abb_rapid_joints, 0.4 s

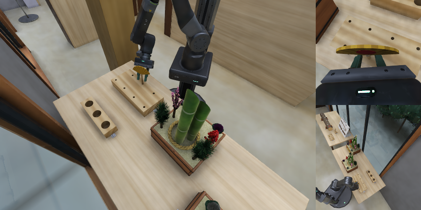R joints 66 39 115 77 36 44, 301 -267 107, 62 2 -79, 3 -100 0, 37. Torso joints 452. Camera 880 38 736, -55 -19 -82, -33 95 0
MoveAbsJ [66.0,39.3,114.8,76.8,35.8,43.8], vmax, fine, tool0;
g_MoveTo 37.2;
Set_torso [452.0];

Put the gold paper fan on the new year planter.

MoveAbsJ [66.0,39.3,114.6,76.1,36.1,44.2], vmax, fine, tool0;
g_MoveTo 0.2;
